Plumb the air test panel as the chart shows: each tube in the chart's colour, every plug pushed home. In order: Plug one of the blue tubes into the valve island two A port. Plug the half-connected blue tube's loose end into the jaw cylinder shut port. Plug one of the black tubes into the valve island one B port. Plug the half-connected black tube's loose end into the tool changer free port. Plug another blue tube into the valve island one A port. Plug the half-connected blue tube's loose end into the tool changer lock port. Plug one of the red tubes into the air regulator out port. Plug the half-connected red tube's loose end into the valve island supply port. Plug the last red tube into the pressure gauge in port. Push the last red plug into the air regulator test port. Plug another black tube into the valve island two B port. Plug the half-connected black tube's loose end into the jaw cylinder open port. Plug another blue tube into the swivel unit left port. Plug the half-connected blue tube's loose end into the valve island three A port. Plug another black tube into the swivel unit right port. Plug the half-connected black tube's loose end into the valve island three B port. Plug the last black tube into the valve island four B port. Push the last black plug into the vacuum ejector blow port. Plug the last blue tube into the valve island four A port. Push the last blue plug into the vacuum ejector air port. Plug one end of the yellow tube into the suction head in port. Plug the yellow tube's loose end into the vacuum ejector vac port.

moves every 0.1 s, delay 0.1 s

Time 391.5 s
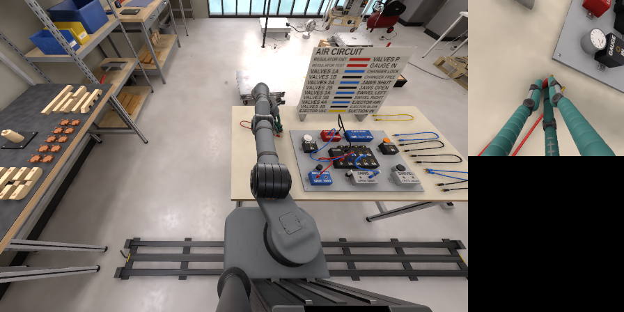C557 R572688424552585491577448463016e532624371 E500557

hold
hold
hold
hold
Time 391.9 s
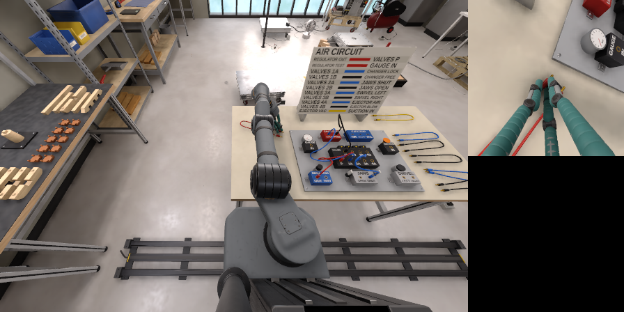C557 R572688424552585491577448463015e532624371 E500557

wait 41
R500499500
R500496500
R500490500e498489500
R500483500e497480499
R499478499e497476501
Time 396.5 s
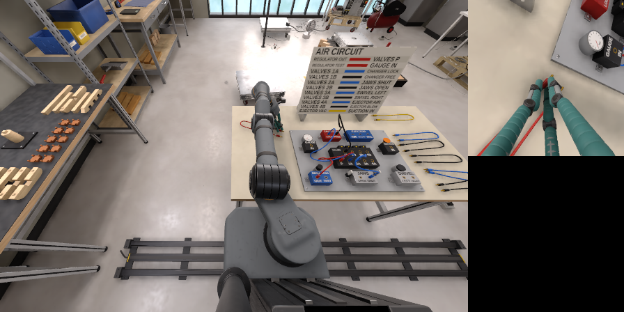C557 R572685423552585491577449463015e531622371 E500557

R500476499e498479500
R500479499e499484501
R500485500e500488502
R500492500
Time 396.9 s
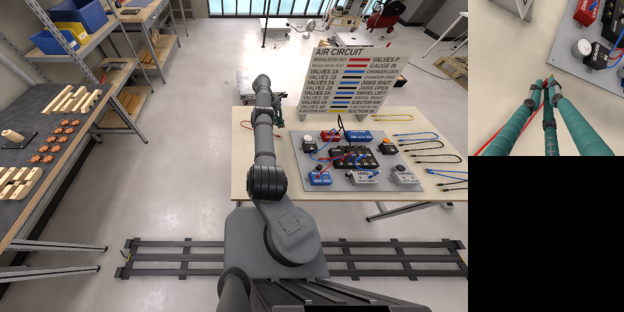C557 R572675423552585491577449463015e530613371 E500557

R500497500
hold
hold
R500500500
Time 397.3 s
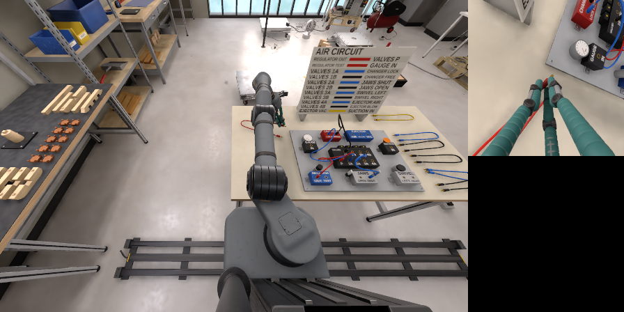C557 R572674423552585491577448463015e530612371 E500557

hold
hold
R500495500
R500489500
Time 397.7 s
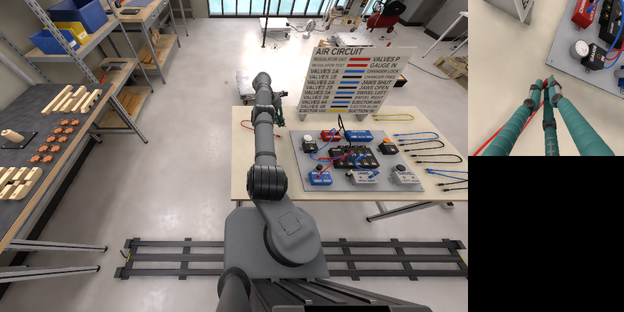C557 R572674423552585491577448463015e530612371 E500557

R500480500
R500472499
R500468499
R501470500
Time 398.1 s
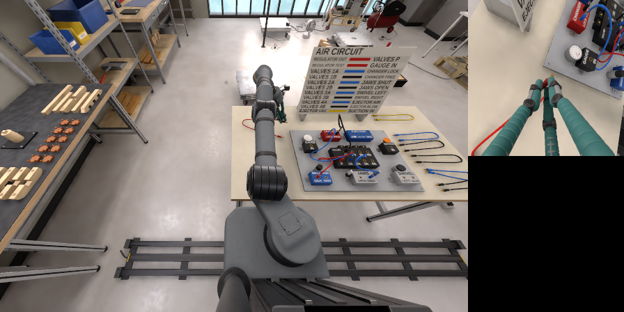C557 R572664423552585491577449463015e530606371 E500557

R501477500
R501486499
R500493499
hold
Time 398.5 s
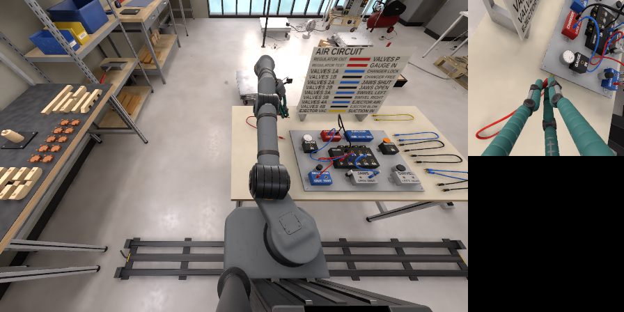C557 R572655423552585491577449463015e531599371 E500557

hold
hold
hold
R500499501
R500493501e500494501
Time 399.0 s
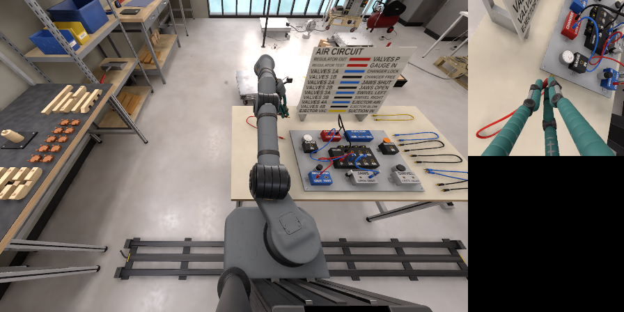C557 R572655423552585491577448463015e531599371 E500557

R500485500e500485501
R500478499e500479500
R500474499e501476500
R500478501e500479501
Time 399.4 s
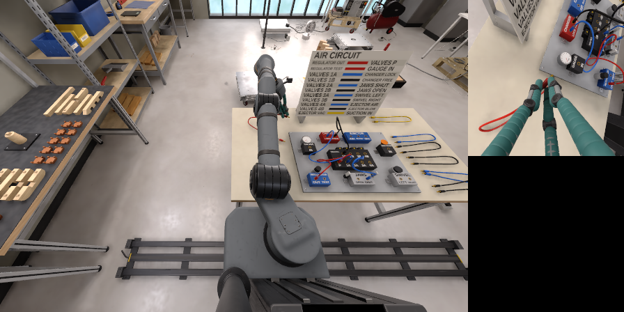C557 R572655423552585491577448463015e531599372 E500557

R500481500e500480501
R500479500e500479500
R500479500e500479500
R500484500e499482500
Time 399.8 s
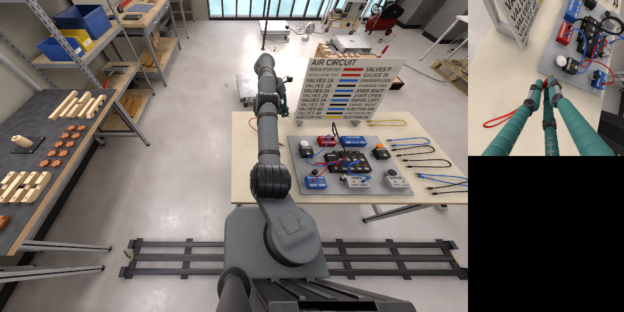C557 R572654423552585491577448463015e531598371 E500557

R500492500e499490500
Re499498499
hold
hold
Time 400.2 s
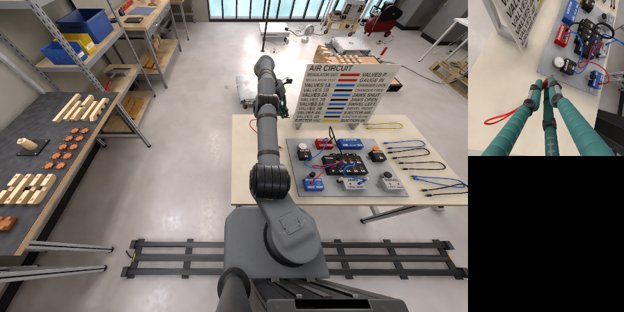C557 R572656423552585491577449463015e531600372 E500557

hold
hold
hold
R501500499500499500500
R502499498499496502500
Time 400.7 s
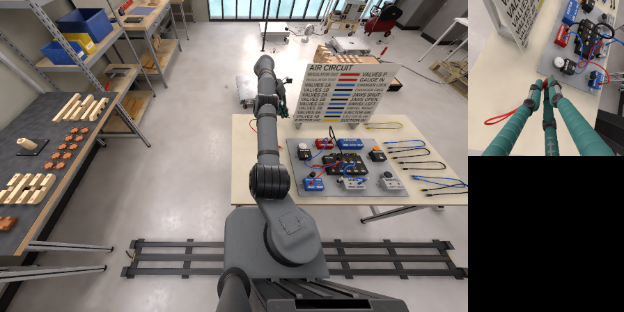C557 R572656423552585491577448463015e531599371 E500557

R504498496499492504500
R506498496499489505500
R507498494498486506500
R507498494498484507500
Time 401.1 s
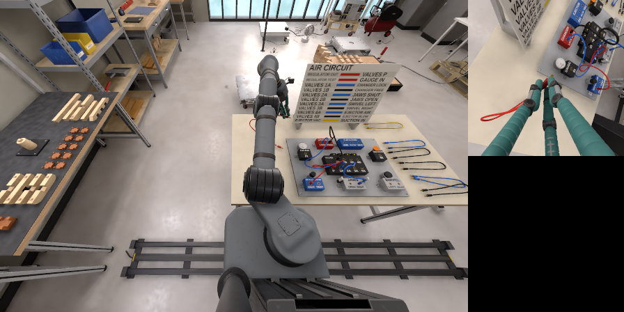C557 R574655422549587495583452472015e531598367 E500557

R508498494498484508500
R508497494497484508500
R508498494497483508500
R508498494498483508500
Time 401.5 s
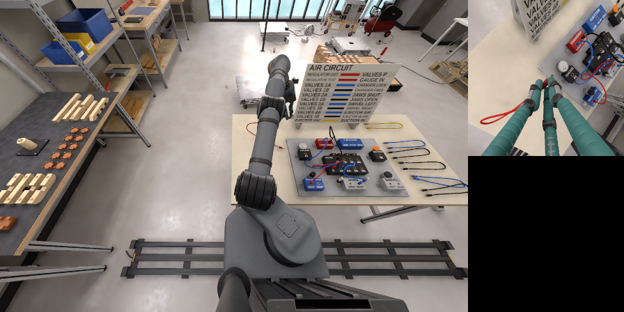C557 R578654419537593503593463499015e536593360 E500557

R508498494498484508500
R508497494498484508500
R508498494498483508500
R508498494498483508500
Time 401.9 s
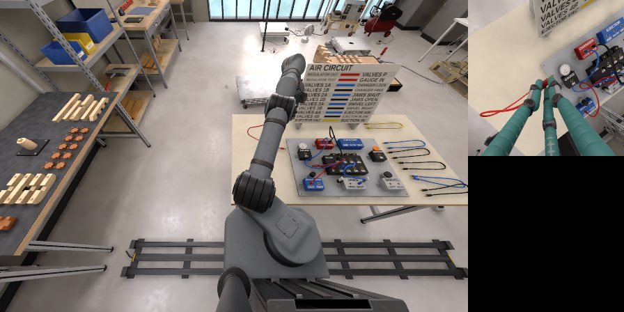C557 R581654417526596508594473521015e541589357 E500557

R508498494497483508500
R508498495497484508500
R508499495498484508500
R508499494498483508500
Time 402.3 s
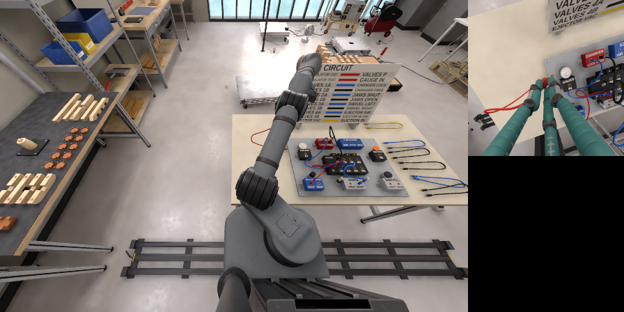C557 R584653414511599509587486548015e551585355 E500557

R507499493497483508500
R508499494497483507500
R509500493496484506500
R510500491494484504500
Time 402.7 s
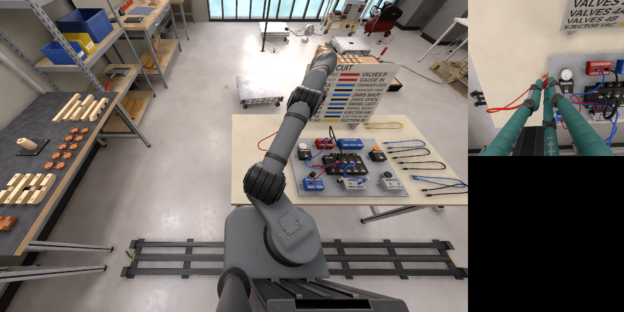C557 R588652412500600506574496567015e558583356 E500557

R511501489493483502500
R512502489493483502500
R511503488492484501500
R512503488492484501500
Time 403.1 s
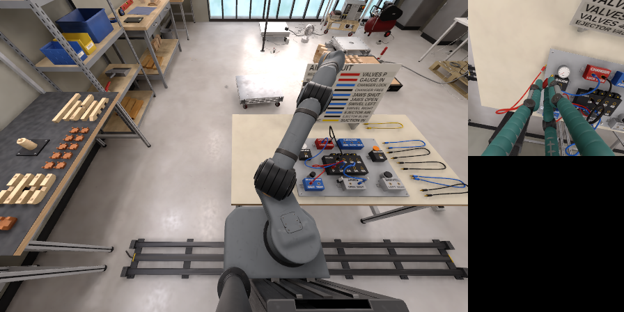C557 R593653407495600494553507585015e568582360 E500557

R512502488492483501500
R512502487492483501500
R511503487492483500500
R511503487492484500500
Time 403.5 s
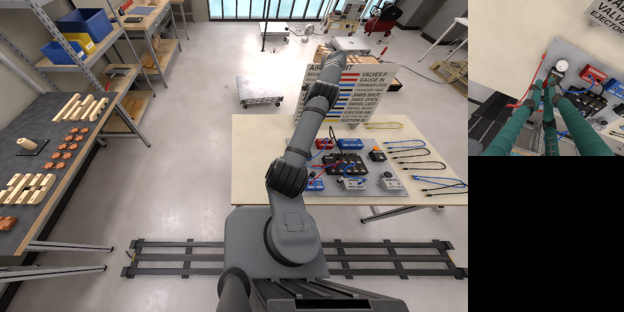C557 R598654401498598481529519594015e574583363 E500557

R511502488492484501500
R512502487491483501500
R512503487491483500500
R510503487492484500500
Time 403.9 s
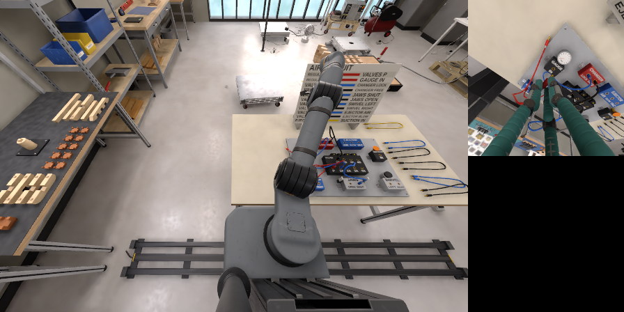C557 R603655396504595469505531595015e577585365 E500557

R510503486492484501500
R511502486492483501500
R511504486492484501500
R510506488492485500500
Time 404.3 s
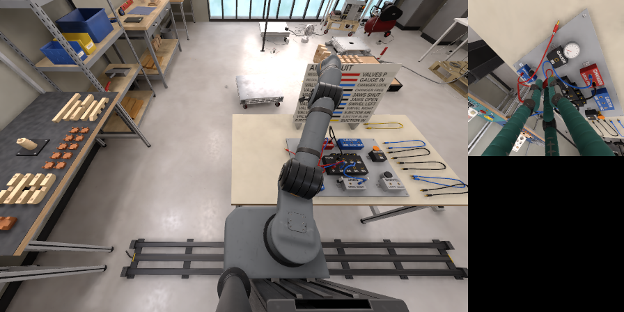C557 R608656391511591461484540590015e578585365 E500557

R508512489493487500500
R506519492495490500500
R504529495498494500500
R503536498499497500500
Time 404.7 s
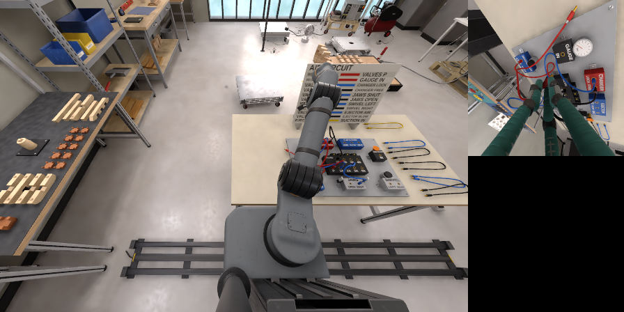C557 R611663386519587455466549580015e577587366 E500557

R501539500
R500538501
R500532500
R500525500
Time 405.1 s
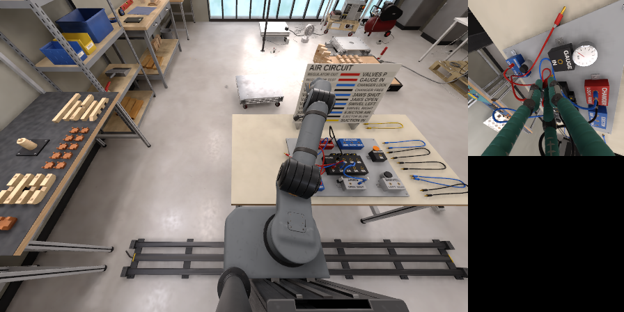C557 R612678385519586454465550579015e577594368 E500557

R500517501
R500510501
hold
R500501500
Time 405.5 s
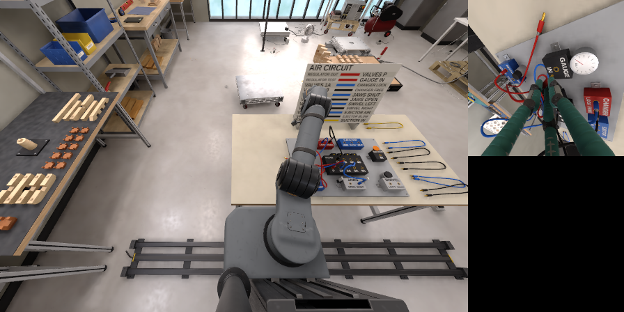C557 R612686385520587454465550579015e577599369 E500557

hold
hold
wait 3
R500502500500499500500
R501506499
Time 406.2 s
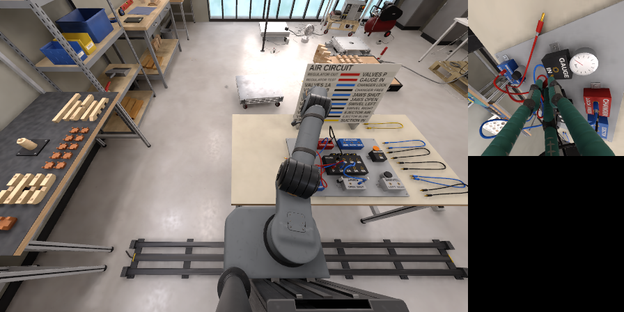C557 R612686386520587455465549580015e577599369 E500557

R501509499
R501511500
R501510501
R500508501
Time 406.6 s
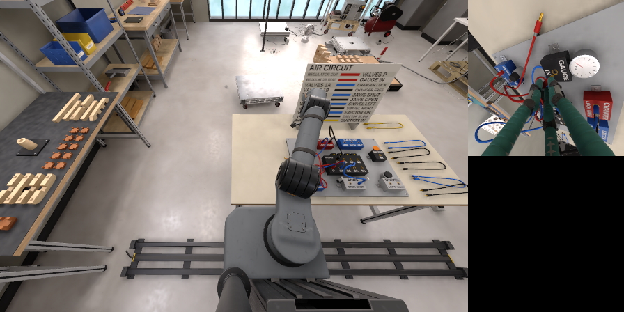C557 R612690385520587455464550579015e577601369 E500557

R500506501
R499505502
R500504501
R500503501
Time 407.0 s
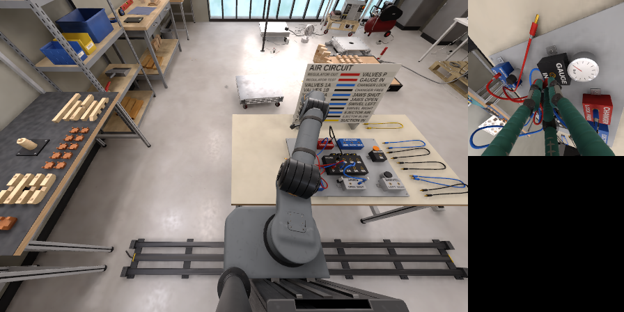C557 R612693386520587455464549579015e578604369 E500557

hold
R500502501500500501500
hold
hold
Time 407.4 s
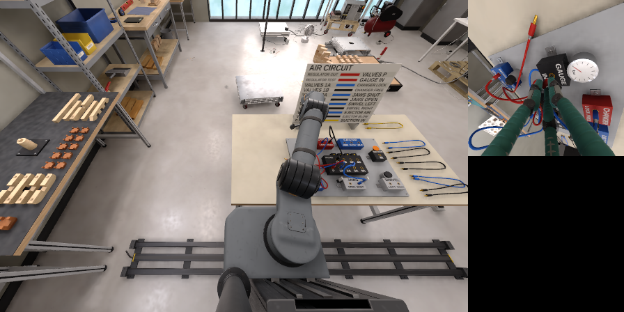C557 R612693386519587454464550579015e578606370 E500557

hold
hold
hold
R499501502
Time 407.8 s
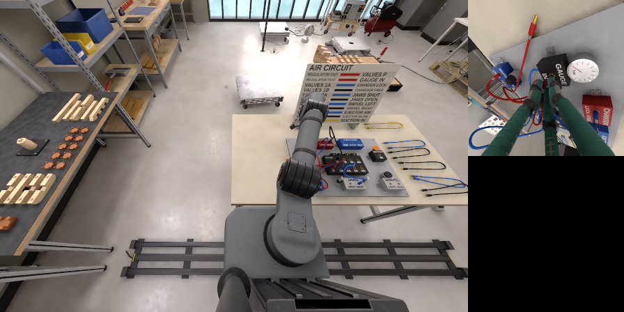C557 R612693386520587454464550579015e578606370 E500557

R498500503
R497499505
R496499508
R496499508
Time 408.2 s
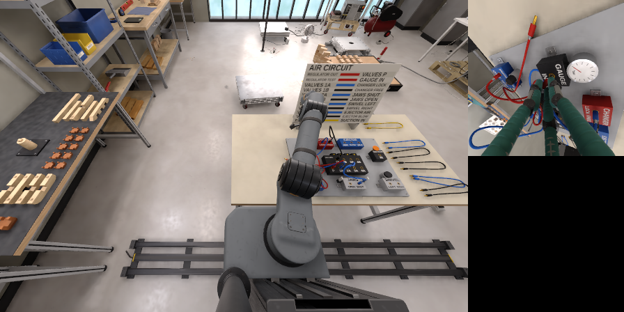C557 R612693387520587454464550579015e578607370 E500557

R497501508
R497502507
R497502506
R498503504
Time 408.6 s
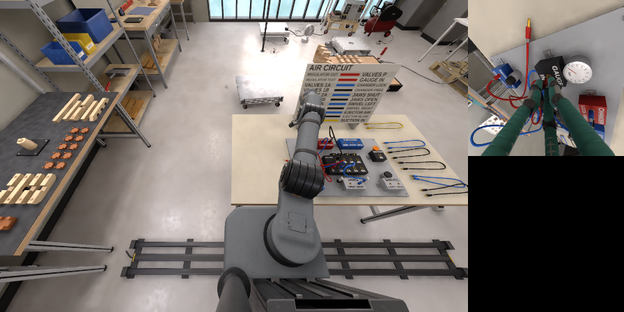C557 R611692389520587454464550579015e577611370 E500557

hold
hold
hold
hold
R499501502
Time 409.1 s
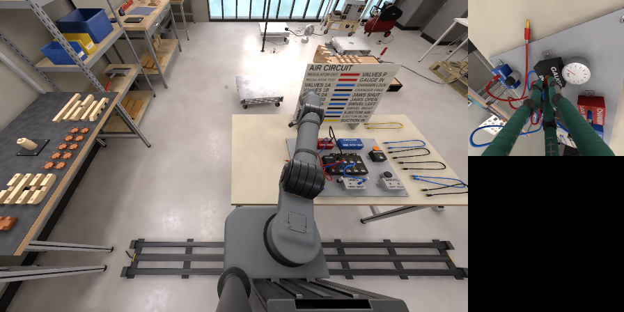C557 R610693389520587454464550579015e577611370 E500557

R500499502
R500495502
R499491502
R499489502
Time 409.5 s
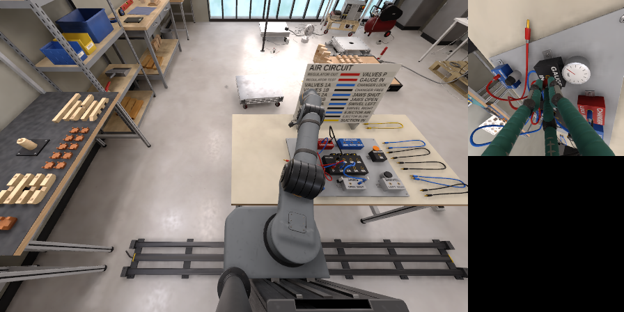C557 R610692389519587454464550579015e578611370 E500557

R500490500
R501493498
R501495499
hold
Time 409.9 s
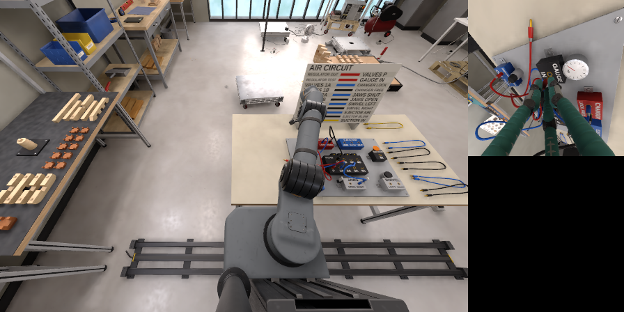C557 R610688390519587455464549579015e577606370 E500557

hold
hold
hold
hold
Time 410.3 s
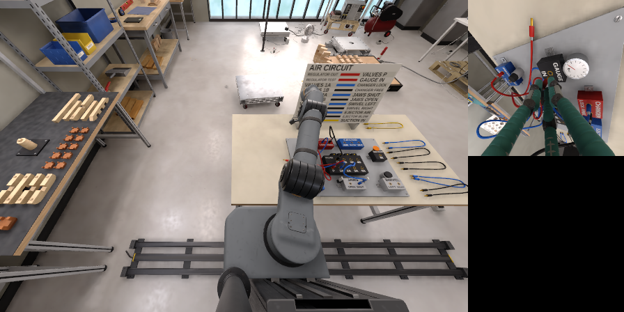C557 R610687390519587455464549579015e577606370 E500557

hold
R500497500
R500493500
R500487500500499500500
R500483499500498500500
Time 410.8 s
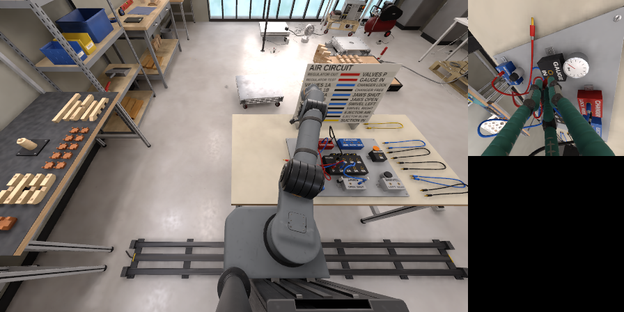C557 R610686390519587455464549579015e577605370 E500557

R499485499500494500500
R498488499499490500500
R497492499499486499500
R498495499500483499500
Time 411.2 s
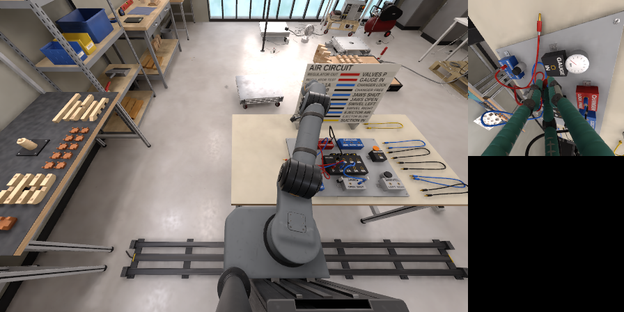C557 R610679390524587457455549575015e573593369 E500557

R497496499500482500500e481475494
R498495498500482500500
R498495498500482500500
R498496498499482500500
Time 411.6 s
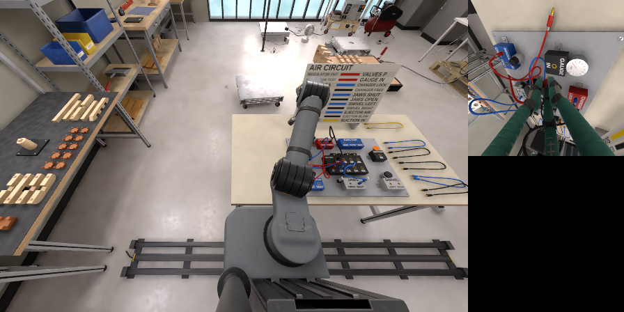C557 R609678389534587465439549562015e568584367 E500557

R499497498499482500500
R499497499500484500500
R498497499500488500500
R499498499500492500500
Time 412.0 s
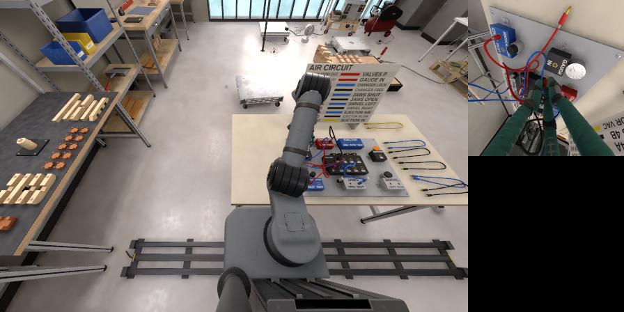C557 R609676388542587475425549544015e563576363 E500557

hold
hold
hold
hold
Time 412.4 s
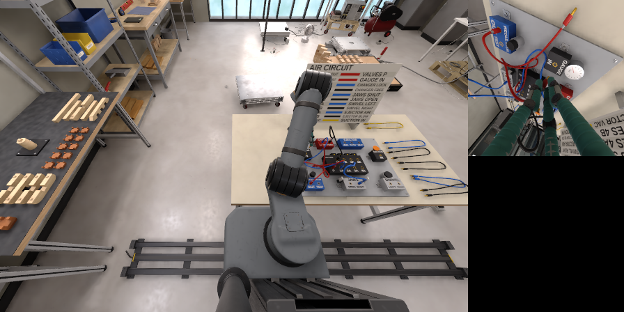C557 R608676388544587478422549538015e562573362 E500557

hold
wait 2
R501503499
R502507498
R504512498
